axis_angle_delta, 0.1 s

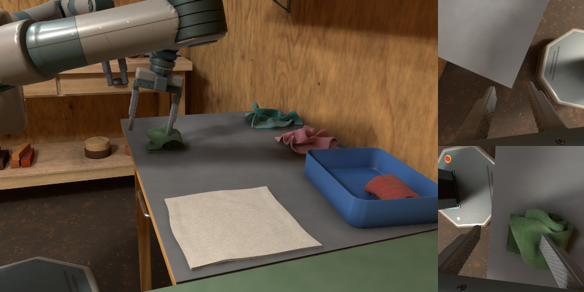R 439 -145 859, -20 5 -98, 95 -24 -21, 100. L 443 169 940, 9 -24 -97, -94 -34 0, 50. Base. Camera 76 -1135 1203, 48 80 -35, 86 -51 3

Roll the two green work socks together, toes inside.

right position: -0.7 0.0 0.0; rotation: 0.17 0.99 0.00 2.2
left position: 0.0 0.0 0.0
base: 0.0 0.0 0.0
